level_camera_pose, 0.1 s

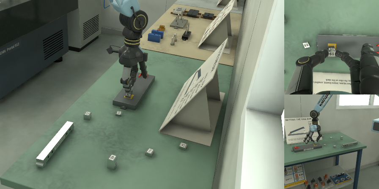R -4 628 1144, 0 100 0, 33 0 95, 17, tips 0 -21 175, 30 103 173, 0 20 177, -30 109 170. Base. Camera 709, 4 51 86, 100 -8 0
R499657536500600500533500595017t500500500i500500500m500500500r500500500 B500500500

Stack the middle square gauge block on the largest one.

R499657536500600500532500595000t500500503i500509494m500487498r500504497
